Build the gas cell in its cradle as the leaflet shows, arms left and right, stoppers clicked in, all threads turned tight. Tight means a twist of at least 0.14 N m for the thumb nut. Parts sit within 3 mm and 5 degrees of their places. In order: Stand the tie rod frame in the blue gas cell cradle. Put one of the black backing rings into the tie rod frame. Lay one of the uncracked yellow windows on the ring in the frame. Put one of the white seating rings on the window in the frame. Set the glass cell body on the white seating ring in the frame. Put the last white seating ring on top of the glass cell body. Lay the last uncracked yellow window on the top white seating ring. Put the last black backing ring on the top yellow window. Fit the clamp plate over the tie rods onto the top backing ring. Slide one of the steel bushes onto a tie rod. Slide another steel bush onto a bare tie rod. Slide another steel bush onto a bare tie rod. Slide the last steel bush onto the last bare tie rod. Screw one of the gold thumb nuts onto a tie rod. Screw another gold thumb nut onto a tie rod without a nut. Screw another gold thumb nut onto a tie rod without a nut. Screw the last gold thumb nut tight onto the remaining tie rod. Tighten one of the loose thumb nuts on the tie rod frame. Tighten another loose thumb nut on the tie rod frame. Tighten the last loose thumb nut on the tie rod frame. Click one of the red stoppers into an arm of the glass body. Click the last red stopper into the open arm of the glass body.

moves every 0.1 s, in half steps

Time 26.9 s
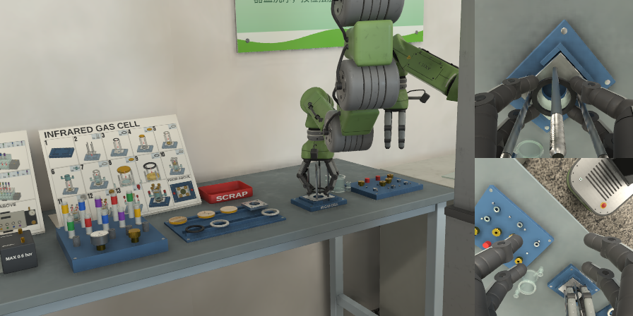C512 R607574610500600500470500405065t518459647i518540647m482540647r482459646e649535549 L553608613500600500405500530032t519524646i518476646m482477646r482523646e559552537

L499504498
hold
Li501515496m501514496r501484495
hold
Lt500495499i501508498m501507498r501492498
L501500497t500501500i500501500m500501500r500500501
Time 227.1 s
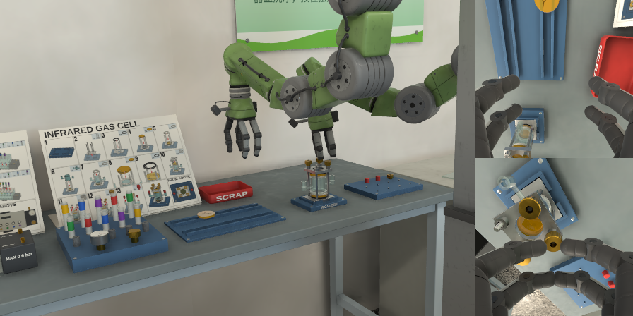C512 R560587620514599501497500600012t518486631i518514631m482507630r482494630e612544575 L498574607500600500455500589074t519545646i518455647m482455646r482545646e538532543

R498498513499386498500t500497500i500502500m500502500r500498500
R496498512499382498500t500497500i500503500m500502500r500498500
R491498512500382500500t500497500i500505500m500506500r500494500
R488500508501382502500t500499500i500503500m500507501r500492501
R487498507501384502500t500501499i500501499
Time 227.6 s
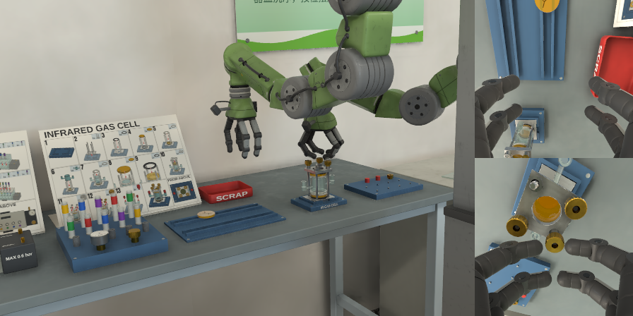C512 R557587623507599512412500548021t518482631i518519632m482512630r482488630e614545573 L498574607500600500455500589074t519545646i518455647m482455646r482545646e538532543

R486498503500384500500i500498499m500504500
R487498500500384500500i500497499m500502500
R486498496500384500500r500499500
R489498493501384502500
R488498491501384502500
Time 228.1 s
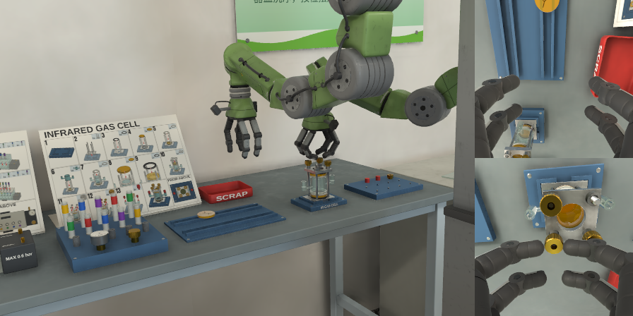C512 R553586623493599512414500449017t518484630i518517631m482516630r482484631e617545572 L498574607500600500455500589074t519545646i518455647m482455646r482545646e538532543

R491500486500382500500
R492498484500382500500
R497498484501384502500
R500498483501384502500
R504500482500382500500
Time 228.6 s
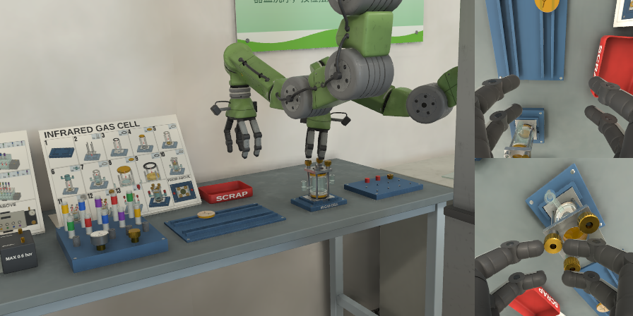C512 R551587619486599500501500400017t518484630i518516631m482516630r482484631e619543573 L498574607500600500455500589074t519545646i518455647m482455646r482545646e538532543

R507498483500382500500
R509498484500384500500
R512498487500384500500
R515498488500382500500
R516498492500382500500
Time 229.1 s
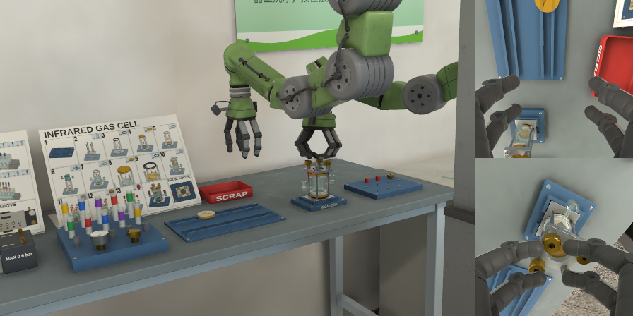C512 R553587615493599487587500451017t518483630i518516631m482516630r482484631e616537575 L498574607500600500455500589074t519545646i518455647m482455646r482545646e538532543

R517498494500382500500
R518498498500384500500
R519500500501384502500
R518500504500382500500
R517498507500382500500
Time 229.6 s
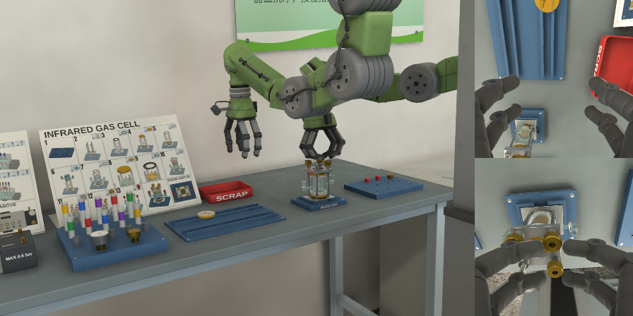C512 R557587615507599488586500551017t518483630i518516631m482516630r482484631e614530576 L498574607500600500455500589074t519545646i518455647m482455646r482545646e538532543

R514498510500382500500
R510500511500382500500
R507498514500390500500
R505498509500430500500
hold
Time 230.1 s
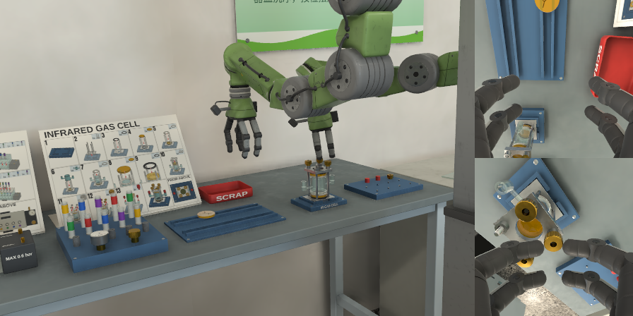C512 R560586619514599498511500599017t518483630i518516631m482516630r482484631e614524575 L498574607500600500455500589074t519545646i518455647m482455646r482545646e538532543

R503498497500496500500
R501498497
hold
Rt500503500i500497500m500498500r500503500
Rt500505500i500495500m500495500r500505500
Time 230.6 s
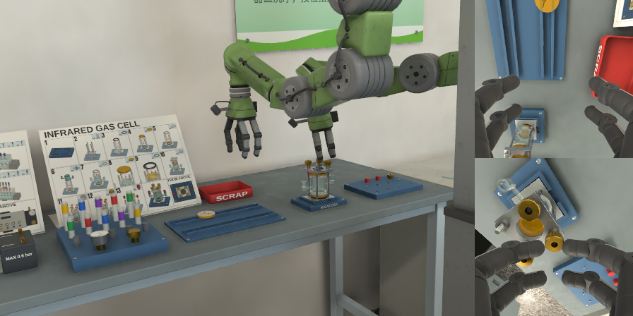C512 R560587619514599499509500600015t518485630i518516631m482515630r482485631e613524574 L498574607500600500455500589074t519545646i518455647m482455646r482545646e538532543

R504500499500502500500i500495500r500505500
R504500499500504500500t500504500i500500499m500495500r500505500
R503500497500506500500t500499500i500500499m500495500r500505500
R503500497500510500500m500495500r500505499
R503500497500522500500m500495501r500505500
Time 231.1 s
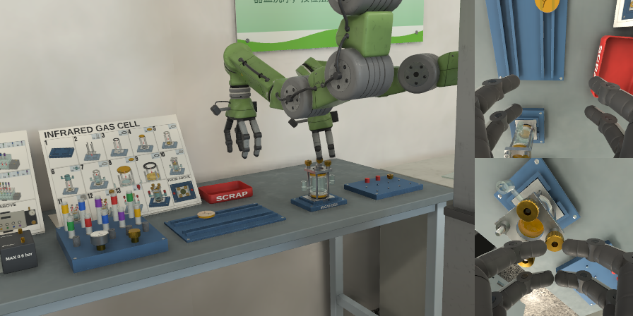C512 R560587619514599498515500599014t518486631i518516631m482507630r482492631e614525575 L498574607500600500455500589074t519545646i518455647m482455646r482545646e538532543

R499500492500560500500t500502499i500498499m500499499r500502499
R497500486500598500500t500506497i500493496m500495496r500506496
R493498486500618500500i500494497r500505496
R489500487500624500500t500505498
R488500491500624500500i500493497r500505498
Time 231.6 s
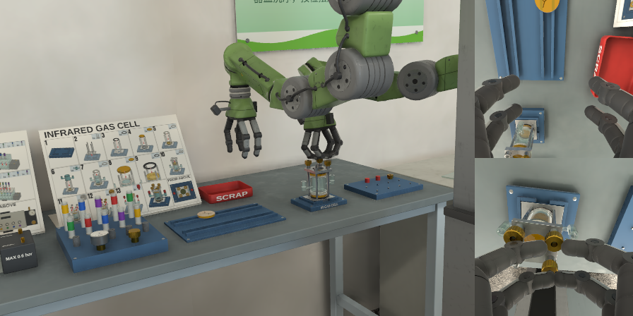C512 R557587615507599487588500548013t518487631i518515630m482506629r482494629e614529576 L498574607500600500455500589074t519545646i518455647m482455646r482545646e538532543

R487500494500624500500t500506497i500492496m500494497r500506497
R487500498502624499500i500491496
R486500503500624500500t500507496i500490495m500493496r500507496
R489500504500624500500
R490500508500626500500t500508496i500489494m500491495r500509495
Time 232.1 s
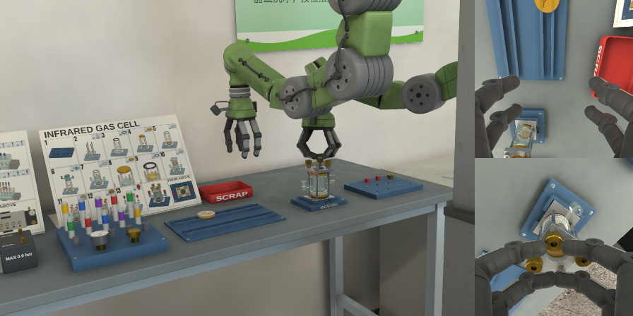C512 R552587616492599488583500444012t518487631i518515631m482506629r482494629e616538575 L498574607500600500455500589074t519545646i518455647m482455646r482545646e538532543

R491502512500626500500t500509495i500488493r500509494
R496502512500624500500i500487493m500490494r500510494
R498502513500624500500
R503502514500624500500
R507502514500626500500
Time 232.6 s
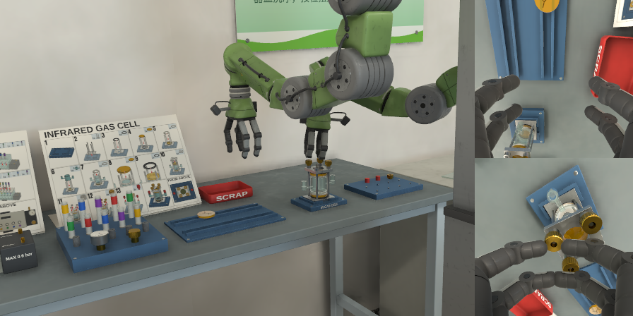C512 R550587620486599502486500401012t518487631i518515631m482506629r482494629e618544573 L498574607500600500455500589074t519545646i518455647m482455646r482545646e538532543

R511502513500626500500
R513502512500624500500
R517502511500624500500
R518502509500624500500
R520502503500624500500
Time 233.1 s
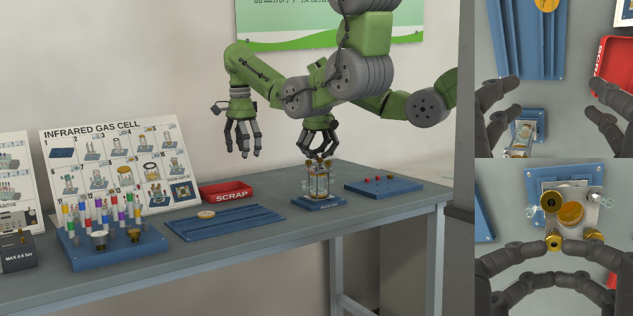C512 R554587624495599513405500468012t518487631i518515631m482506629r482494629e617546572 L498574607500600500455500589074t519545646i518455647m482455646r482545646e538532543

R521502499502624499500
R520502495502624499500
R518502492500624500500
R517502488498624501500
R516502484499624498500
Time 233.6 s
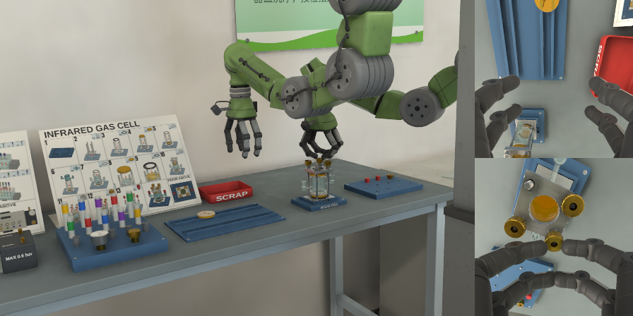C512 R558587623509599510430499571012t518487631i518515631m482506629r482494629e614545573 L499574607500600500455500589074t519545646i518455647m482455646r482545646e538532543

R512500481499624498500
R508500480500622500500
R504500482500614500500
R504500488499576498500
R502500495
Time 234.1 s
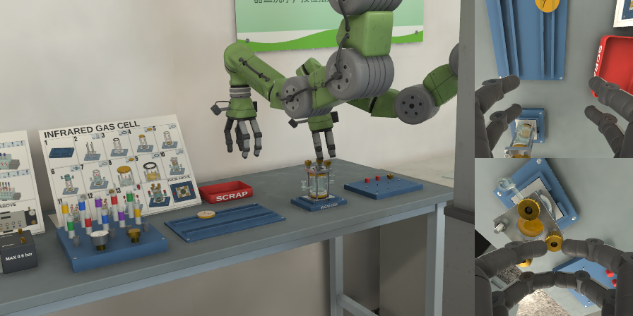C512 R560587619514599498510500599012t518487631i518515631m482506629r482494629e612544576 L499574607500600500455500589074t519545646i518455647m482455646r482545646e538532543

R504500499500504500500
hold
hold
Rt500507496i500490495m500492496r500508496
R502498499500492500500t500502499i500496499m500497499r500503499
R502498506500454500500t500499500i500501500m500501500r500499500
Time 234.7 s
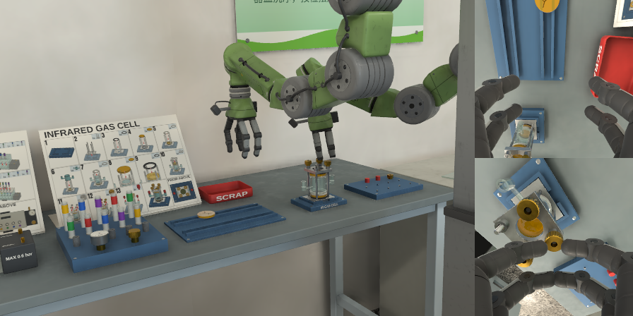C512 R560587619514599499509500600012t518487631i518515631m482506630r482494630e612544576 L498574607500600500455500589074t519545646i518455647m482455646r482545646e538532543

R502498512500410500500t500498500
R498498513500386500500t500497500i500503500m500502500r500498500
R494498513500382500500t500497500i500503500m500502500r500498500
R493498511502384499500t500497500i500504500m500507500r500493500
R491498510503384501500t500499499i500501499m500507500r500492500
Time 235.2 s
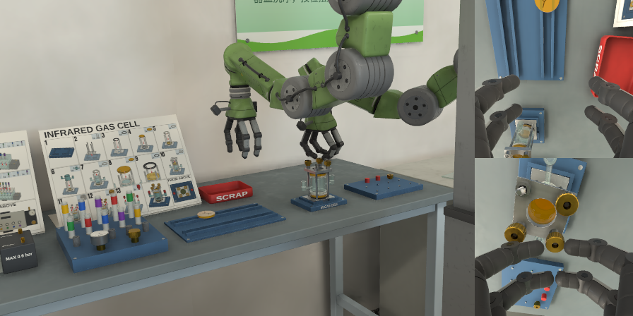C512 R558587623510599510426500567019t518483631i518518631m482510630r482491630e613545574 L498574607500600500455500589074t519545646i518455647m482455646r482545646e538532543

R487498507500384500500i500499500
R487498505500382500500t500501500i500497500m500503501
R485498501500382500500m500502501r500498501
R486500496500384500500e514494497 Le499502503
R487498492500384500500
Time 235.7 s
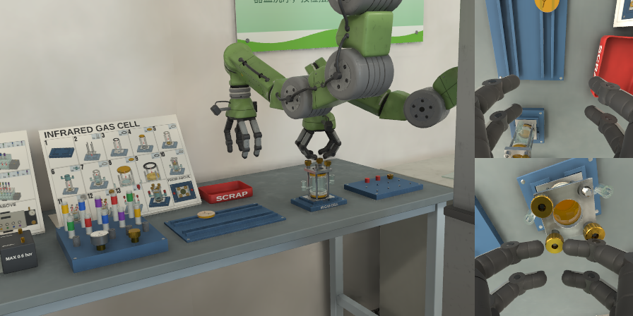C512 R554587624496599513405500469017t518483631i518516631m482516631r482484631e617546572 L498574607500600500455500589074t519545646i518455647m482455646r482545646e538532543

R490498489501384502500
R492500488501384502500
R493498486500384500500
R497498484500384500500
R500498483500382500500
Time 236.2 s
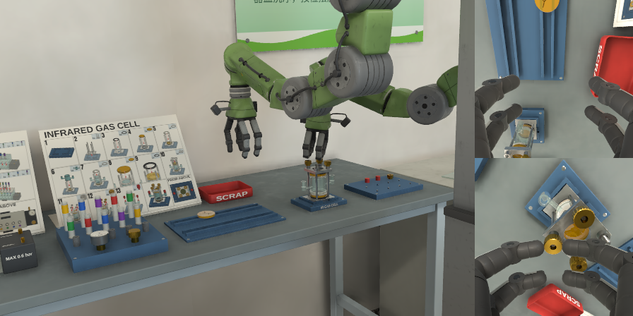C512 R551587620486599503479500402017t518483631i518516631m482516631r482484631e619544572 L499574607500600500455500589074t519545646i518455647m482455646r482545646e538532543

R504500482500382500500
R507498483500384500500
R509498484500384500500
R512498485500382500500
R515500488500382500500
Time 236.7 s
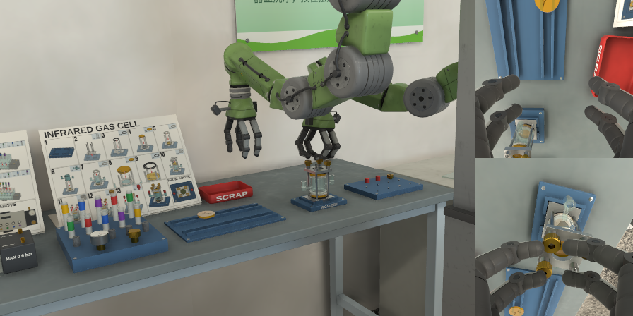C512 R552587616491599490574500433017t518483631i518516631m482516631r482484631e617539575 L498574607500600500455500589074t519545646i518455647m482455646r482545646e538532543

R516498492500384500500
R517498494500384500500
R518498496500384500500
R519498500500382500500
R518498504500382500500
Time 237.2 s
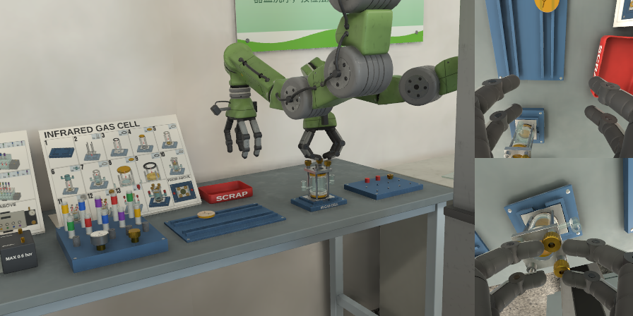C512 R557587615504599487595500530017t518483631i518516631m482516631r482484631e615532576 L498574607500600500455500589074t519545646i518455647m482455646r482545646e538532543

R515498507500382500500
R514498510500384500500
R512498511500384500500
R509500514500390500500
R505500509500430500500
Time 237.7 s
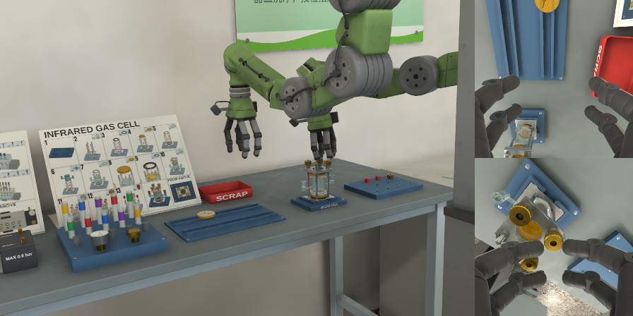C512 R560587618514599497523500597017t518483631i518516631m482516631r482484631e614526575 L498574607500600500455500589074t519545646i518455647m482455646r482545646e538532543

R503498501500472500500
hold
hold
R502500499t501503500i500497500m500497500r500503500
R502500499500502500500t501505500i500495500m500495500r500505500
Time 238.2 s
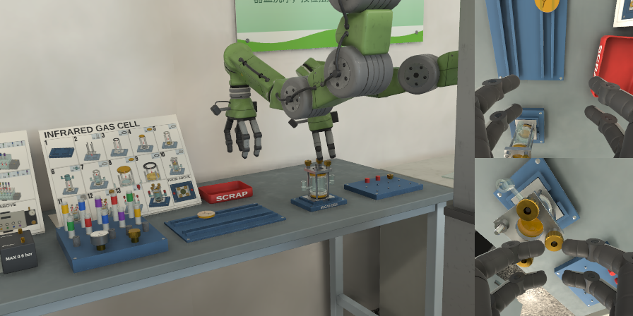C512 R560587619514599498511500599014t518485631i518515631m482515631r482485631e614525574 L498574607500600500455500589074t519545646i518455647m482455646r482545646e538532543

R502500499500504500500t500505500i500495500m500495500r500505500
R503498497500506500500t500500499i500500499m500495500r500505500
R503500497500510500500i500500499m500495500r500505500
R502500495500522500500t500499499m500495500r500505500
R499500490500560500500m500495500r500505500
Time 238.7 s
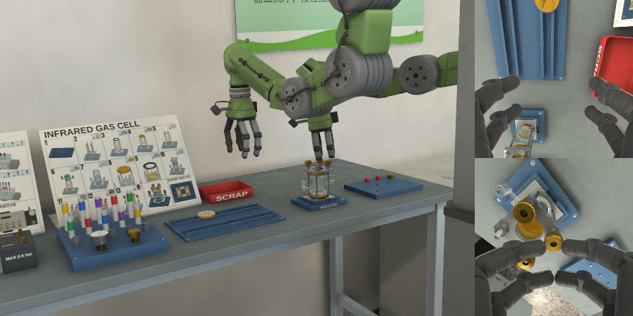C512 R560587618514599496525500597014t519485630i518515631m482508631r482492631e613525575 L498574607500600500455500589074t519545646i518455647m482455646r482545646e538532543

R495498487500598500500t500502499i500497498m500498498r500502498e499508509
R493500486501618502500t500505498i500493497m500495496r500505496e503514508
R491500486500622500500t500505498
R490500489500624500500t500506498i500492497m500495497r500505497
R487502494500624500500t500506497m500494497r500506497
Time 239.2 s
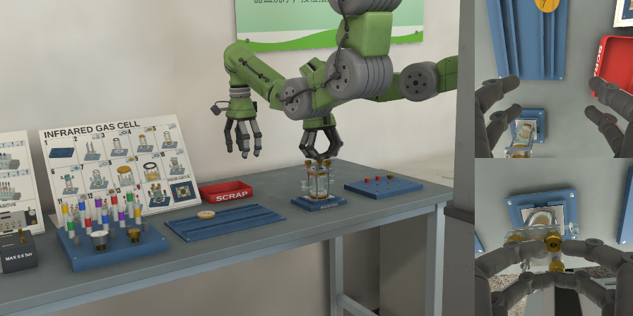C512 R556587615504599486596500527013t518486631i518515631m482506629r482494629e614530576 L498574607500600500455500589074t519545646i518455647m482455646r482545646e537533543

R486502496500624500500t500507497i500491496r500507497
R487502500500624500500t500507496i500490495m500493496r500507496
R489502504500624500500
R490502508500624500500t500508495i500488494m500491495r500509495
R493502509498624501500
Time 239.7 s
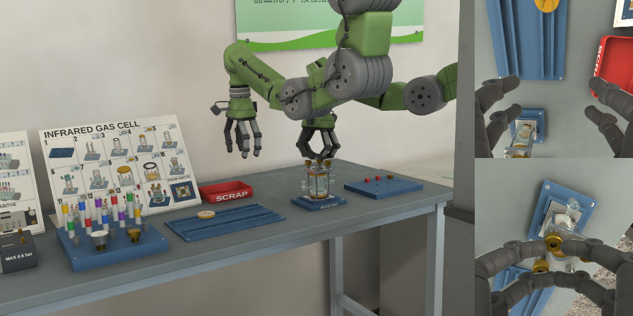C512 R551587616490599491568500426013t518486631i518514631m482506629r482494630e617538575 L498574607500600500455500589074t519545646i518455647m482455646r482545646e537533543

R496502512498624501500t500510495i500487493m500490494r500510494
R499502515500626500500
R503502514500624500500
R507502514500624500500
R509502514500624500500
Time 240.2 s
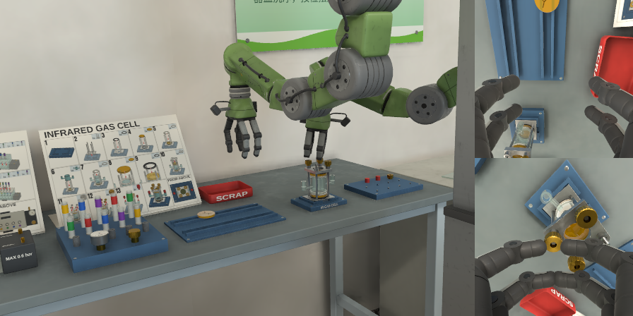C512 R551587621487599505465500406013t518486631i518514631m482506629r482494630e619544573 L498574607500600500455500589074t519545646i518455647m482455646r482545646e537533543

R513504512500624500500
R516504509500624500500
R519504506500624500500
R520504503500624500500
R521504499500624500500
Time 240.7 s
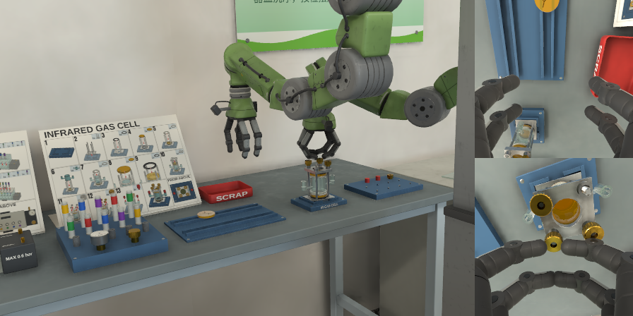C512 R554587624498599514401499490013t518486631i518515631m482506629r482494630e617546572 L499574607500600500455500589074t519545646i518455647m482455646r482545646e537533543

R521502495499624498500
R520502491499622498500
R517504488500622500500
R516504484500624500500
R515502482499624498500
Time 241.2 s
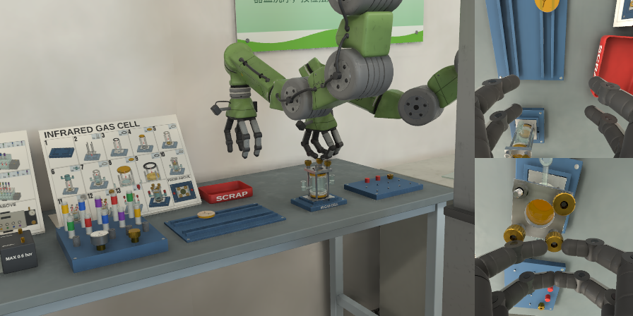C512 R559587622511599508446499584013t518487631i518515631m482506629r482494630e613545574 L499574607500600500455500589074t519545646i518455647m482455646r482545646e538533543

R510502481499624498500
R506502481499616498500
R504502488499574498500
R504502494499530498500
hold
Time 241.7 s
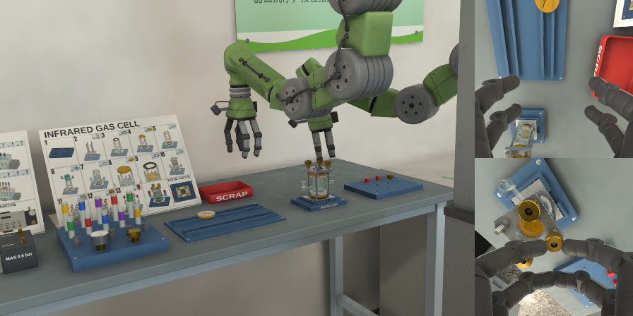C512 R559587619514599499510500600013t519487631i518515631m482506629r482494630e611544576 L498574607500600500455500589074t519545646i518455647m482455646r482545646e537533543

hold
Rt500506496i500489494m500492495r500508495
R504500499t500502499i500496499m500497499r500503499
Rt500499500i500501500m500501500r500499500
Rt500499500
R504496499t500498500i500503500m500502500r500498500
R504490501500496500500t500497500i500503500m500502500r500498500
R512476504500484500500t500494500i500506500m500509500r500491500
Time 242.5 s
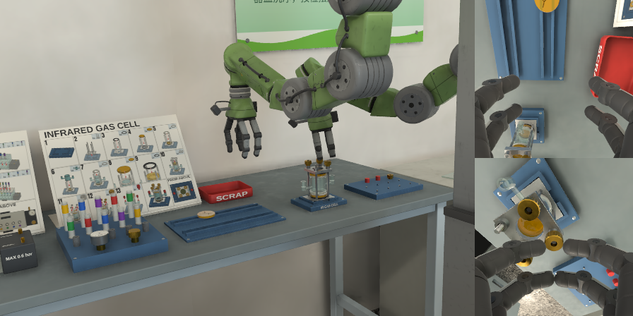C512 R560586619514599499509500600017t519485631i518517631m482508630r482492630e611543576 L498574607500600500455500589074t519545646i518455647m482455646r482545646e537533543

R523468511500468500500t500493500i500508500m500513500r500487500
R542476523500440500500i500505500
R559492535500416500500t500498500i500501500m500507501
R568506542500404500500
R566512543500402500500
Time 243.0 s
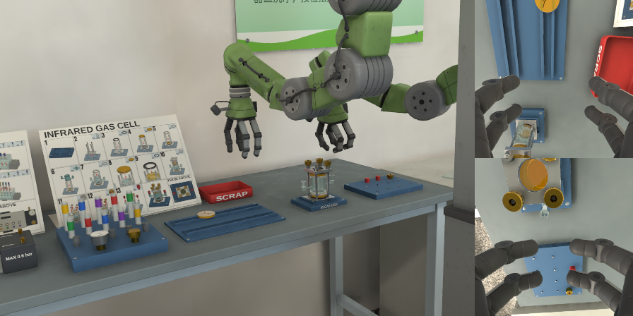C512 R570583626512599506453500589029t519478631i518523631m482521630r482480630e619542574 L498574607500600500455500589074t519545646i518455647m482455646r482545646e537533543

R563522541500402500500
R560530538502402499500i500499500
R559534536502402499500
R559534536502402499500
R560534538500402500500
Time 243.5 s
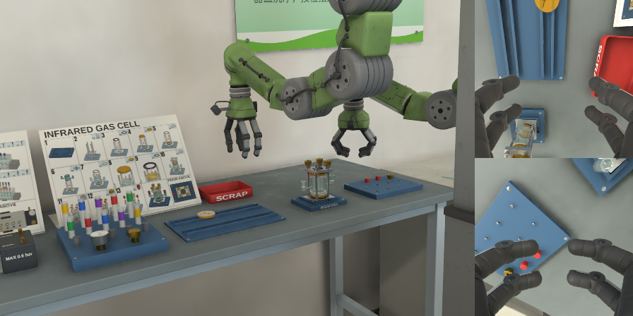C512 R585590637503599514402500520027t519478631i518522631m482521631r482479630e631548571 L499574607500600500455500589074t519545646i518455647m482455646r482545646e537533543

R562536538500402500500
R562534538502400499500
R560534538502400499500
R560534538502402499500
R558534539500402500500
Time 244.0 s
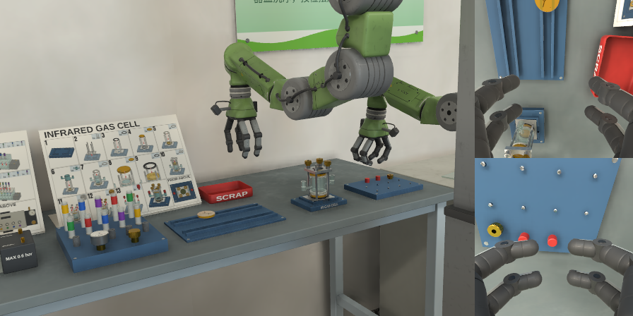C512 R600600648491599511422500437027t519478631i518522631m482521631r482479630e638549572 L499574607500600500455500589074t519545646i518455647m482455646r482545646e537533543

R558534539502402499500
R556534538502404499500
R547532530502414499500
R535528522502430499500
R518516509502460499500
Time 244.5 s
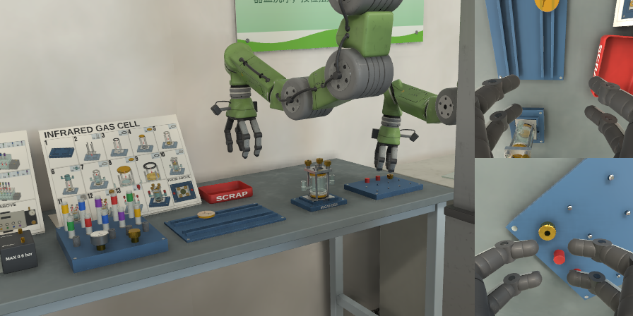C512 R613609656486599501490499401027t519478631i518521631m482521631r482479630e641547581 L499574607500600500455500589074t519545646i518455647m482455646r482545646e537533543

hold
hold
R499498498500500500500
Re499478503
Re501478502
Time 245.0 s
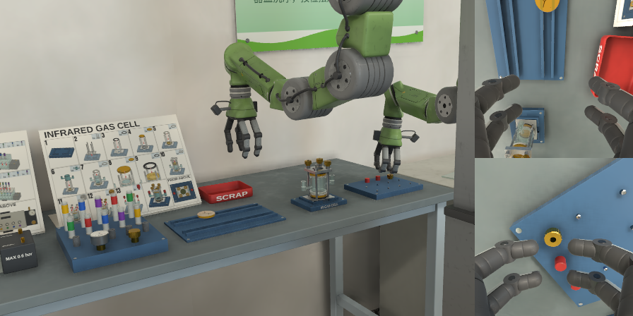C512 R613609657486599500496500400027t519478631i518521631m482521631r482479630e641546582 L499574607500600500455500589074t519545646i518455647m482455646r482545646e537533543

hold
hold
R501504497502500499500t500503500i500497500m500497500r500502501
R501512496t500505500i500495500m500495500r500504501
R499514496i500495500m500495500r500505501
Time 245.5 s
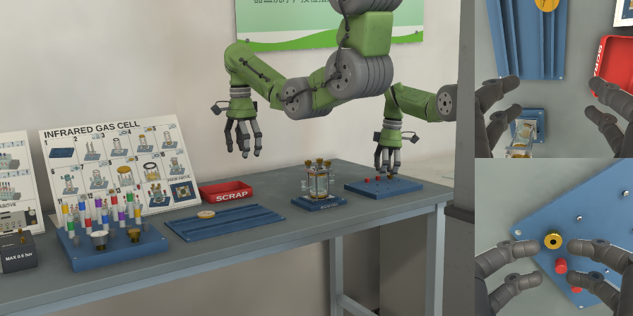C512 R613611657486599501496500400023t519481631i518519631m482519631r482481631e641545581 L499574607500600500455500589074t519545646i518455647m482455646r482545646e537533543

R499510498t500504500i500495500m500495500r500505500
Rt500503500i500495500m500495500r500506500
Rt500503500i500495500m500495500r500506500
Rt500503500i500495500m500495500r500506500
R501500497t500498499i500500499m500495500r500506499
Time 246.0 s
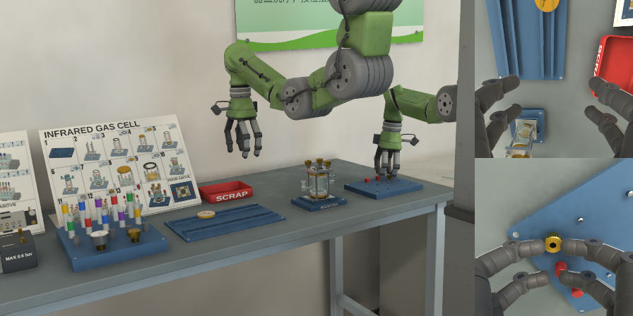C512 R613612657486599501496500400013t519485632i518514632m482512631r482489631e641546581 L499574607500600500455500589074t519545646i518455647m482455646r482545646e537533543

Rm500495500r500506499
Rm500495500r500506500
Rt500502500i500499500m500499500r500501500
Rt500505499i500495499m500497498r500502498
Rt500506498i500493497m500495496r500504496
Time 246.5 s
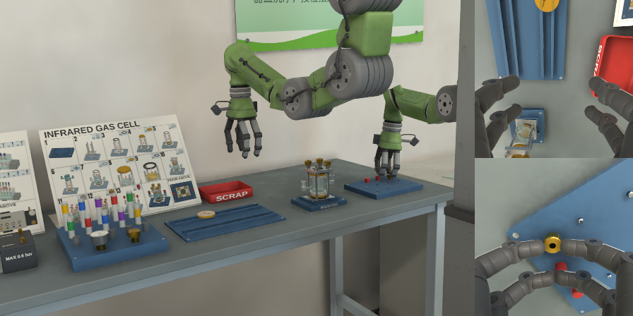C512 R613612657486599501496500400013t519485631i518514631m482507631r482494630e641546581 L499574607500600500455500589074t519545646i518455647m482455646r482545646e537533543

hold
R501498497i500493497r500505498
R499488498r500504498
R499476496500496500500
R487456488500474500500t500505497i500492496m500495497r500505497
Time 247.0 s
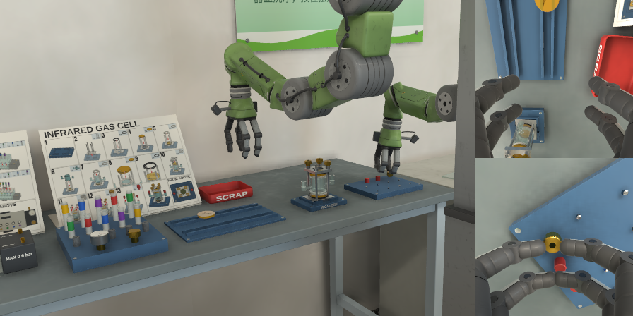C512 R613609656486599500499500400013t519485631i518514631m482507630r482495630e641545581 L499574607500600500455500589074t519545646i518455647m482455646r482545646e537533543

R474446475500448500500
R456444460500422500500t500507497i500490495m500493497r500507497
R442448448500406500500m500492496r500507496
R435452440500400500500
R432454439498400501500
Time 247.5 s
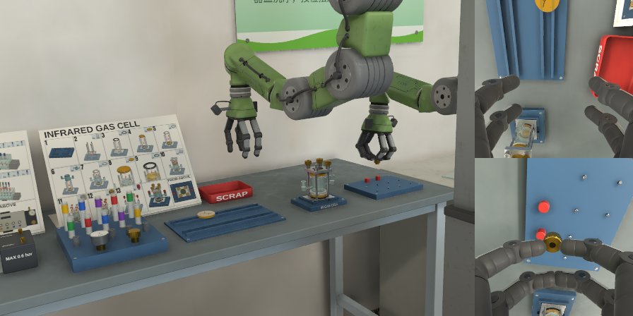C512 R600596645489599492567501426012t519485631i518514631m482506630r482495630e637540579 L499574607500600500455500589074t519545646i518455647m482455646r482545646e537533543

R433454441497400499500
R433454441498398501500
R434454438498398501500
R434454438498400501500
R434456438500400500500
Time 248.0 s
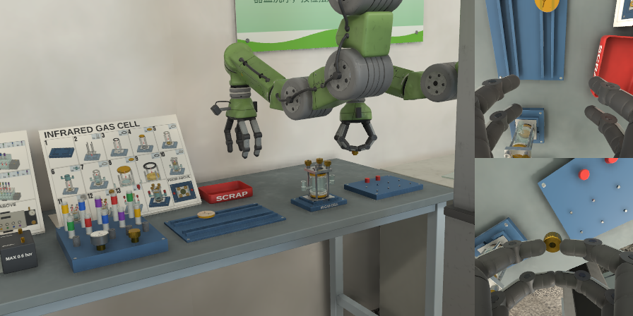C512 R583584629500599486600501506012t519485631i518514631m482506630r482495630e630531576 L499574607500600500455500589074t519545646i518455647m482455646r482545646e537533543

R432462439500400500500
R431476435498400501500e461456486 Le499502503
R428488434498400501500
R428496432500400500500
R430500433500402500500
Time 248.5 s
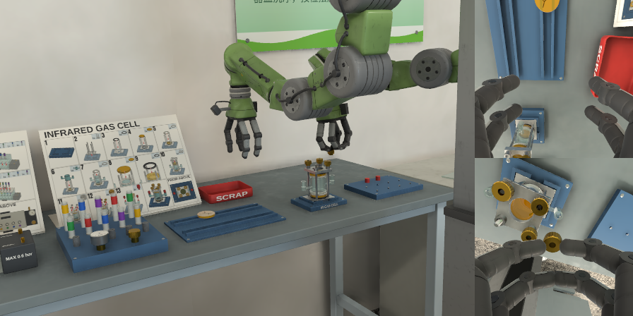C512 R565580613512599492557500582012t519485631i518514631m482506630r482495630e620522572 L498574607500600500455500589074t519545646i518455647m482455646r482545646e537533543

R437498441498414501500
R451500451499432503500
R474498473499460503500
R494498489
R502498499
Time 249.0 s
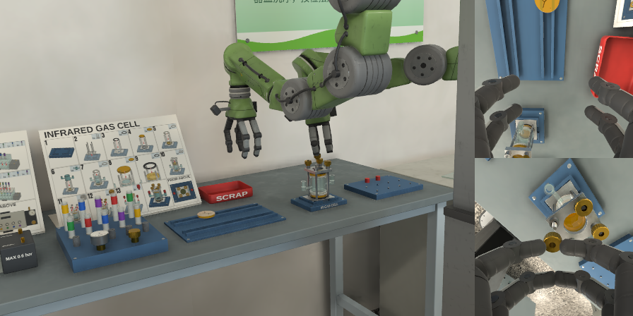C512 R556580605514599497519501598012t519485632i518514631m482506630r482495630e614519569 L498574607500600500455500589074t519545646i518455647m482455646r482545646e537533543

hold
hold
R500502500
R498506501
R499508503503500501500
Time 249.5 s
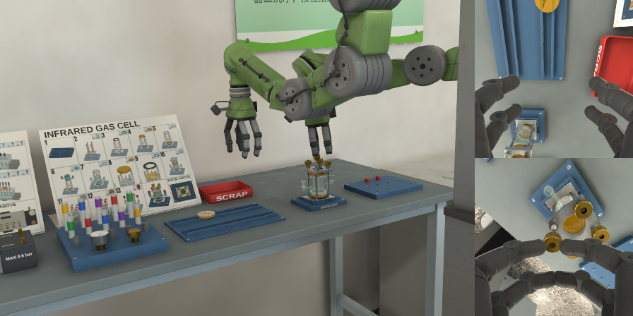C512 R555581605514599497519501598012t519485632i518514631m482506630r482495630e614520569 L498574607500600500455500589074t519545646i518455647m482455646r482545646e537533543

R499510503
R500512500
R500510500
R500508500
R502508499
